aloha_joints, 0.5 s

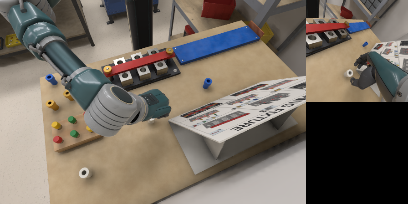R joints 85 45 -92 68 126 -82 -91, 571 -192 935, 0 0 -100, -34 94 0, 38, tips 14 20 124, 24 73 125, 6 73 125, -10 41 66, -21 39 59. Torso joints 698. Base. Camera 755 -259 1386, -43 17 -89, 37 93 0
[1.479, 0.777, -1.610, 1.192, 2.191, -1.429, -1.584, 0.40, 0.014, 0.020, 0.124, 0.024, 0.073, 0.125, 0.006, 0.073, 0.125, -0.010, 0.041, 0.066, -0.021, 0.039, 0.059, 0.698, 0.000, 0.000, 0.000]

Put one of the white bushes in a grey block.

[1.475, 0.772, -1.610, 1.178, 2.193, -1.433, -1.593, 0.40, 0.015, 0.020, 0.124, 0.024, 0.073, 0.125, 0.006, 0.073, 0.125, -0.010, 0.041, 0.065, -0.021, 0.039, 0.059, 0.698, -0.002, 0.001, 0.000]
